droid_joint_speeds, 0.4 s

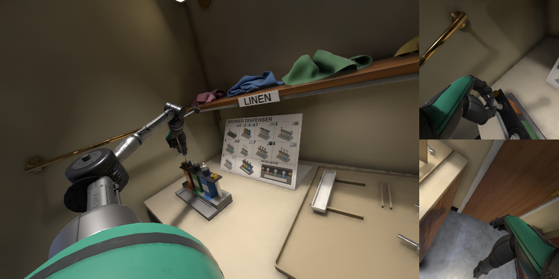R joints 37 54 -10 144 47 -101 46, 448 -217 94, 0 0 -100, 100 1 0, 96, tips 15 -12 123, 21 106 124, 4 106 125, -13 107 122, -28 104 102. L joints 66 111 -42 70 66 -87 63, 290 808 218, 0 0 -100, 17 -99 1, 17, tips 15 -30 124, 24 -63 125, 5 -63 125, -10 -43 56, -22 -42 51. Torso joints 123. Base. Head 67 9. Camera 176 86 440, 32 91 -27, 88 -39 -27

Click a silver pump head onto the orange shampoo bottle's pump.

[0.00, 0.00, 0.00, 0.00, 0.00, 0.00, 0.00, 0.00, 0.000, 0.000, 0.000, 0.000, 0.000, 0.000, 0.000, 0.000, 0.000, 0.000, 0.000, 0.000, 0.000, 0.000, 0.000, 0.04, 0.03, -0.12, 0.05, 0.03, 0.06, 0.05, 0.98, 0.000, 0.000, 0.000, 0.000, 0.000, 0.000, 0.000, 0.000, 0.000, 0.000, 0.000, 0.000, 0.000, 0.000, 0.000, 0.000, 0.000, 0.000, 0.000, 0.00, 0.00]
